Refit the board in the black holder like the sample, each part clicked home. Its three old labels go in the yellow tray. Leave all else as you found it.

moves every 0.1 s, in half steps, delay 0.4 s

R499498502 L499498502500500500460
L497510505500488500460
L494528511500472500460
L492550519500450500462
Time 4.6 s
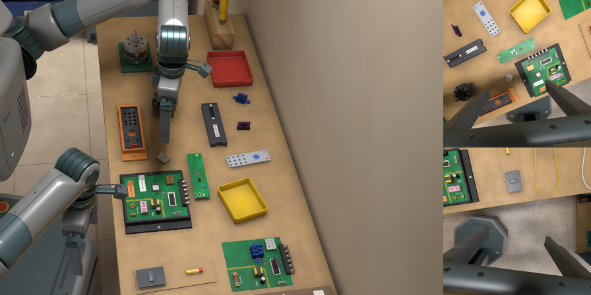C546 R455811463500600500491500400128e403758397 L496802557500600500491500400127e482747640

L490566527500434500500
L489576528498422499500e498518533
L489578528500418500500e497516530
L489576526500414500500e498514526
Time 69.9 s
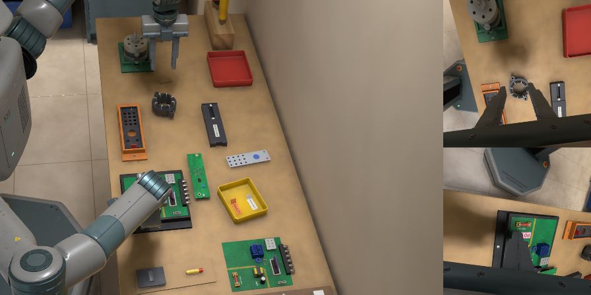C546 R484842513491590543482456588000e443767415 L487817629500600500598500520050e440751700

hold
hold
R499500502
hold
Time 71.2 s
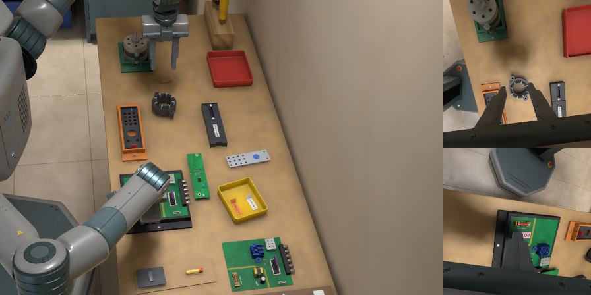C546 R484839514494594532481467592000e446760420 L487817629500600500598500520050e441751700

R619468532510486498500
R630486533509486500500
R632494534508486498500
R632496534508488498500
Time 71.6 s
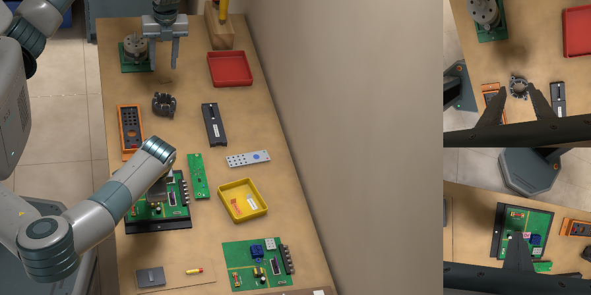C546 R494825516493595531475468591000e449754426 L487817629500600500598500520050e441751700

R632498534508488498500e572532595
R632500534508488498500e572534607
R630508533508488498500
R626518531509488496500
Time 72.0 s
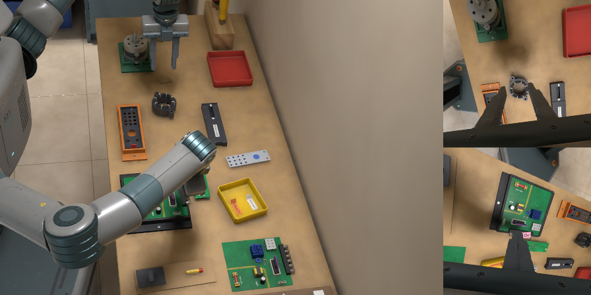C546 R516823522490593535467464587000e461759438 L487817629500600500598500520050e441751700

R608536526508490498500
R586554521
R559566513504496497500
R535568507
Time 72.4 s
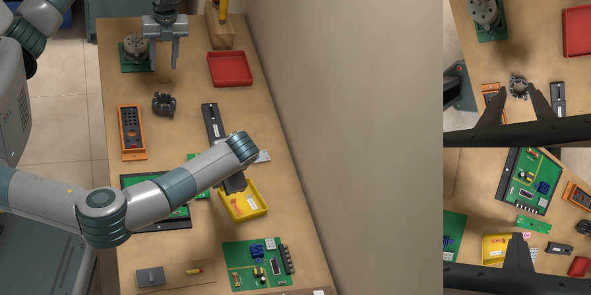C546 R535824527487592538462460583000e473765456 L487817629500600500598500520050e440751700

R515550501
R505526498
hold
hold
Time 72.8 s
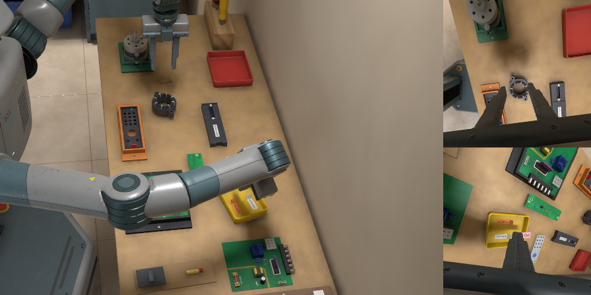C546 R549834531486590541458457580000e480775470 L487817629500600500598500520050e440751700

hold
R499518497
R498536495
R499548493
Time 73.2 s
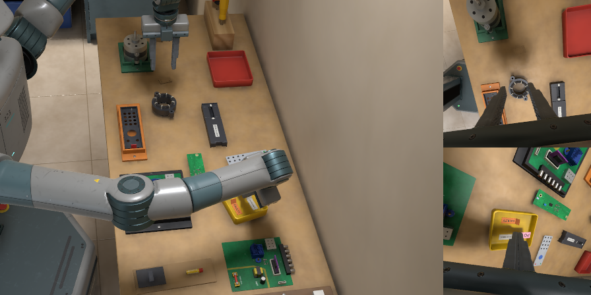C546 R550837531487590541458457580000e480777470 L487817629500600500598500520050e440751700

R500548491498500499500
R501534494
R499518497498500499520
hold
